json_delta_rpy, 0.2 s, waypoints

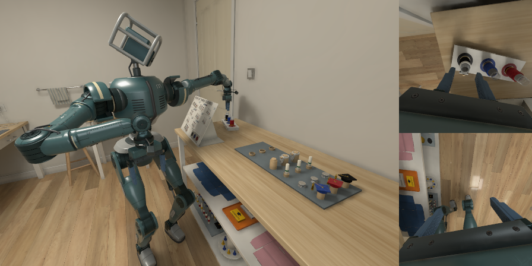R 379 -173 108, 0 0 -100, 0 -100 0, 110. L -25 799 130, 0 -1 -100, 78 -63 1, 47. Base. Camera 953 -422 484, -70 63 -34, 68 73 -5

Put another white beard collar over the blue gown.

{"right": {"position": {"x": 0.2, "y": 0.0, "z": -0.2}}, "left": {"position": {"x": 0.3, "y": 0.0, "z": -0.1}, "rotation": {"roll": 0.1, "pitch": 0.1, "yaw": 0.0}}, "base": {"forward": 15.4, "left": -5.5, "turn_left": 0.0}}
